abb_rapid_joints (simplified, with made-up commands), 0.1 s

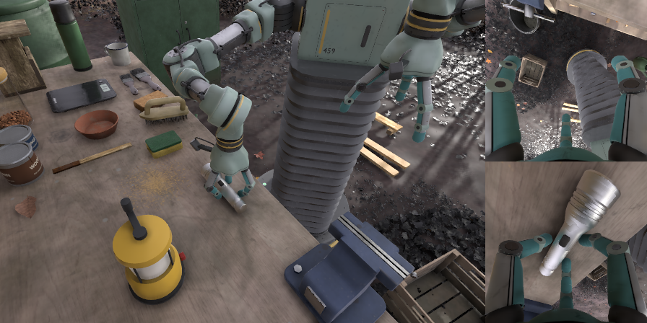R joints 72 41 -70 89 -145 120 47, 545 -268 903, 0 -1 -100, -72 69 0, 47, tips 0 -33 146, 26 16 146, -26 16 146. L joints 119 16 -99 87 -99 111 -58, 491 43 1148, 0 0 -100, 0 -100 0, 142, tips 0 82 147, 71 -41 147, -71 -41 147. Torso joints 374. Camera 1009 -166 1450, -72 -11 -69, -18 98 3
T_ROB_R: MoveAbsJ [71.5,41.5,-69.9,88.9,-145.3,120.1,46.6], v10, fine, tool0;
T_ROB_R: g_MoveTo 47.3;
T_ROB_R: Set_thumb [0.0,-33.3,146.1];
T_ROB_R: Set_index [26.4,15.8,145.5];
T_ROB_R: Set_middle [-26.4,15.9,145.5];
T_ROB_L: MoveAbsJ [118.9,16.5,-99.2,86.6,-98.8,111.3,-58.0], v10, fine, tool0;
T_ROB_L: g_MoveTo 142.1;
T_ROB_L: Set_thumb [0.0,82.0,146.6];
T_ROB_L: Set_index [71.1,-41.1,146.5];
T_ROB_L: Set_middle [-71.1,-41.1,146.5];
Set_torso [373.8];

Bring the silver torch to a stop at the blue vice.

T_ROB_R: MoveAbsJ [71.4,41.6,-69.8,89.0,-145.3,120.0,46.7], v20, fine, tool0;
T_ROB_R: g_MoveTo 52.5;
T_ROB_R: Set_thumb [0.0,-31.3,147.1];
T_ROB_R: Set_index [25.4,14.8,147.5];
T_ROB_R: Set_middle [-25.4,14.9,147.5];
T_ROB_L: MoveAbsJ [118.9,16.4,-99.3,86.5,-98.8,111.3,-58.1], v10, fine, tool0;
